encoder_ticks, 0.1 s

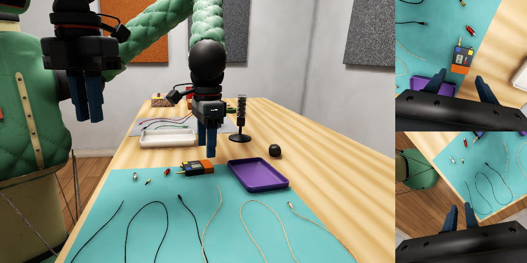R joints 118 24 -97 113 115 -85 149, 602 66 188, 0 -1 -100, 89 45 0, 18. L joints -30 134 24 123 116 -60 107, 625 328 63, -1 0 -100, -87 50 1, 68. Torso joints 448. Camera 1012 -82 285, -68 67 -31, 70 71 0
3390,2323,944,3329,3355,1080,3740,18,1709,3571,2317,3452,3373,1365,3264,68,448

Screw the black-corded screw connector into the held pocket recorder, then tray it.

3390,2323,944,3329,3356,1080,3740,18,1705,3569,2315,3451,3369,1374,3270,68,448
